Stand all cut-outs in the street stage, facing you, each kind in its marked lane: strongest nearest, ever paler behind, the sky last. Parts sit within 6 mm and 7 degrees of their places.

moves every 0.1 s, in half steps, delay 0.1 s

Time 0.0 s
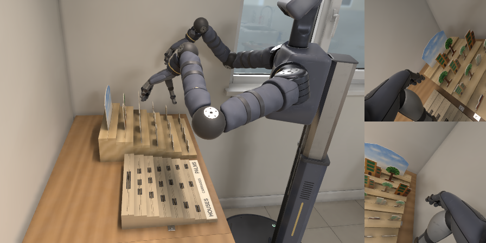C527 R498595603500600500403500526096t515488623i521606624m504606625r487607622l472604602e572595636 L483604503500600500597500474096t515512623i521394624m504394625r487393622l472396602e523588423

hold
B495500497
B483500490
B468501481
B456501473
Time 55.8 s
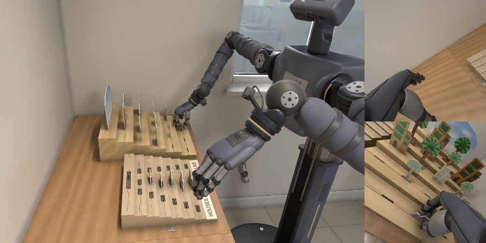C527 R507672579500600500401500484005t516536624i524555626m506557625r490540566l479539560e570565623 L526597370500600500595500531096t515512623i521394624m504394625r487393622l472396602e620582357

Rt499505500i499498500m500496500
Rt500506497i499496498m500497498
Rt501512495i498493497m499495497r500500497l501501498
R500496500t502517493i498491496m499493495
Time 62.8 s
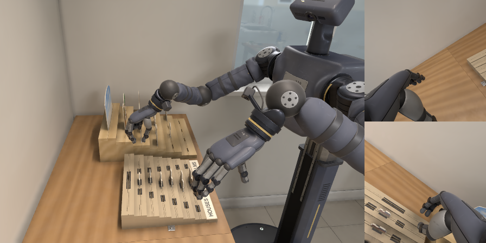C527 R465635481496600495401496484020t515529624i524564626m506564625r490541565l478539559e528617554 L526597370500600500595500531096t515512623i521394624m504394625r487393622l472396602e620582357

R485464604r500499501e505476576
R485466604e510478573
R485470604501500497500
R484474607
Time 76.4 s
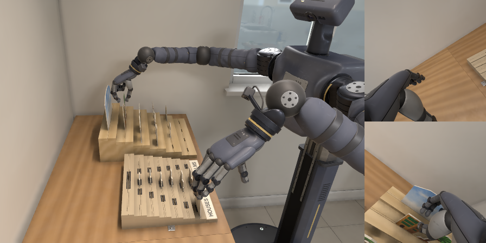C527 R439622541500600500401500484020t515530624i524564625m506565625r490540566l478539560e529580591 L526597370500600500595500531096t515512623i521394624m504394625r487393622l472396602e620583357

R500502500
R500514500
R502528499
R503538501
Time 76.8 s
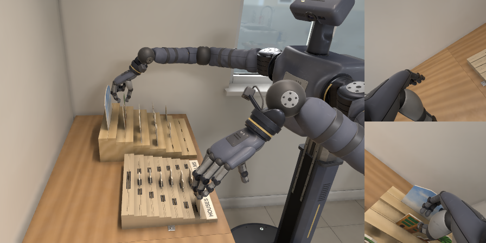C527 R439623541499600500401500484020t515530624i524564625m506565625r490540566l478539560e529581591 L526597370500600500595500531096t515512623i521394624m504394625r487393622l472396602e620583357

R500540500t500504500i500496500m500496500
R500536500i500495500m500495500
R500524500t500504500i500495500m500495500
R501514502t500504500i500495500m500495500
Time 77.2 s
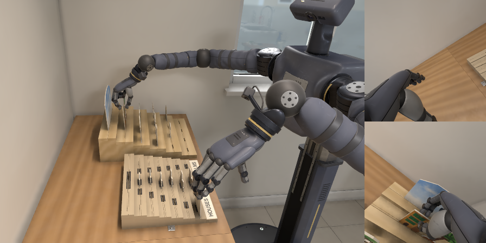C527 R439631541500600500401500484016t515532624i524562625m506563625r490540566l478539560e529584591 L526597370500600500595500531096t515512623i521394624m504394625r487393622l472396602e620583357

R500504500t500504500i500495500m500495500
Rt500504500i500495500m500495500
Rt500504500i499494500m500495500
Rt500504500m500495500
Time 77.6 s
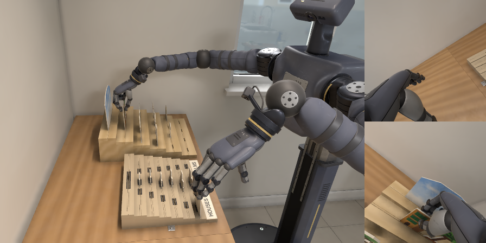C527 R439633541500600500401500484003t515537624i524555626m506555625r490540566l478539560e530584591 L526597370500600500595500531096t515512623i521394624m504394625r487393622l472396602e620583357

Rt500502499i499498499m500499499
Rt501509497i499496498m500497498r500500498l501500498
Rt501516494i498494497m500495496r500500497
R500496500t502517493i498492496m500493496r500500497l501500497
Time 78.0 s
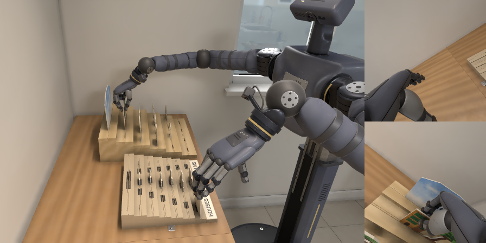C527 R439633541500600500401500484000t515538624i524553626m506553625r490540566l479539559e530584591 L526597370500600500595500531096t515512623i521394624m504394625r487393622l472396602e620583357

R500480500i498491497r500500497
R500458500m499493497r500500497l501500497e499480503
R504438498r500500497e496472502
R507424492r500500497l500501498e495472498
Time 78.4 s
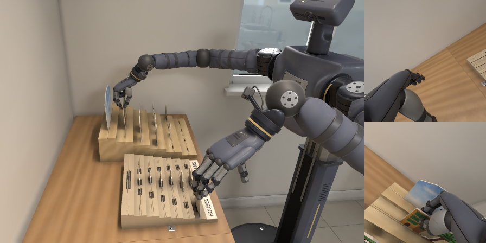C527 R439629541499600500401499484000t515540624i524552626m507553625r490540562l479539556e529582592 L526597370500600500595500531096t515512623i521394624m504394625r487393622l472396602e620583357

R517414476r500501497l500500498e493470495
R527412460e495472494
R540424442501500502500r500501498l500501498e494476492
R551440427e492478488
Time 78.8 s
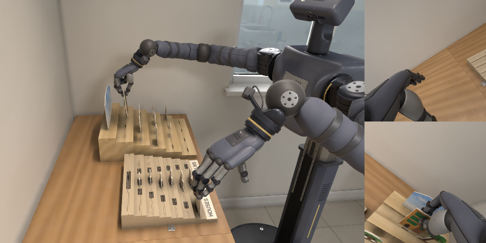C527 R442611536499600500401499484000t515539624i524552626m506553625r490541558l479539553e528576591 L526597370500600500595500531096t515512623i521394624m504394625r487393622l472396602e620582357

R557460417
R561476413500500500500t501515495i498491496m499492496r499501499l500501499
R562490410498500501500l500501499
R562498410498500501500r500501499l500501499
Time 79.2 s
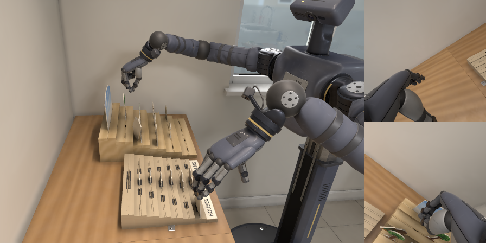C527 R455601519498600501401498484000t515544622i523550625m506550624r490542557l478541552e526573587 L526597370500600500595500531096t515512623i521394624m504394625r487393622l472396602e620583357

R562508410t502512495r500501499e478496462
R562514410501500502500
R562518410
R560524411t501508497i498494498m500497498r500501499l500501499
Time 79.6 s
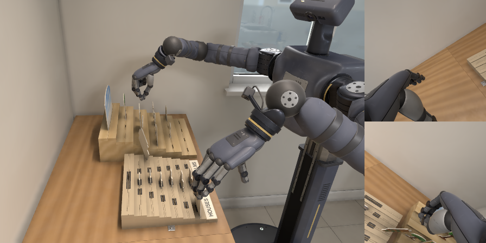C527 R467602502497600500401497484000t515544622i524551625m505550624r490543556l478542551e521572578 L526597370500600500595500531096t515512623i521394624m504394625r487393622l472396602e620583357

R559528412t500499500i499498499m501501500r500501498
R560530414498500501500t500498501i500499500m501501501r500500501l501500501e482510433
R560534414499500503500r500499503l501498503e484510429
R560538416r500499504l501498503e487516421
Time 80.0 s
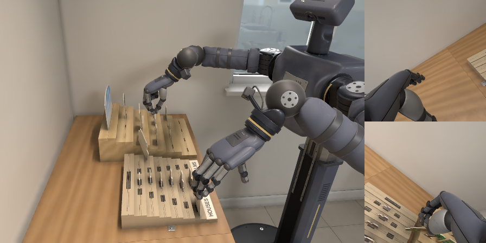C527 R481608480496600500401496484000t515542623i524551625m506551624r490543555l478542550e517575564 L526597370500600500595500531096t515512623i521394624m504394625r487393622l472396602e620582357

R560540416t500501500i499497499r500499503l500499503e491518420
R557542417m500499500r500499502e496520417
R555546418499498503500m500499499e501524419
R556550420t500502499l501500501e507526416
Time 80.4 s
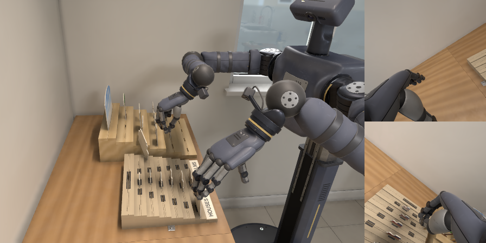C527 R494617461495600500401495484000t515542624i524551626m506551625r490542559l478541554e515579546 L526597370500600500595500531096t515512623i521394624m504394625r487393622l472396602e620583357

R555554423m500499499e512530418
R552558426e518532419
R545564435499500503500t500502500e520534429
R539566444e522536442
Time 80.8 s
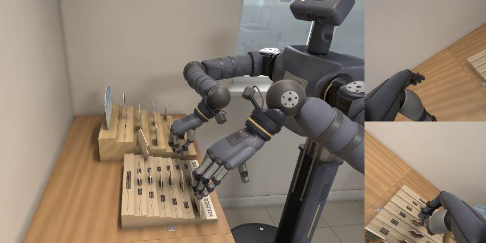C527 R505627446494600500402494484000t515542623i524551626m506551624r490541560l479541555e517585528 L526597370500600500595500531096t515512623i521394624m504394625r487393622l472396602e620582357

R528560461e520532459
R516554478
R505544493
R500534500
